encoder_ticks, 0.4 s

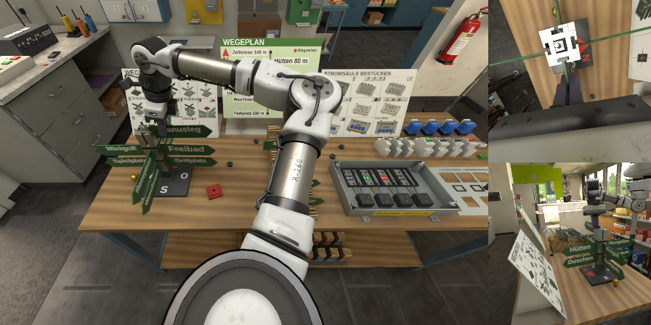R joints 28 106 -84 97 -70 83 -19, 714 241 1070, 1 19 -98, 100 -1 1, 3. Torso joints 675. Base. Camera 247 -1 1462, 65 -1 -76, -2 -100 0
2365,3254,1090,3156,1249,2989,1832,3,675,0,0,2048

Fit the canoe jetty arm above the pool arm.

2365,3240,1075,3162,1238,2976,1839,15,675,0,0,2048
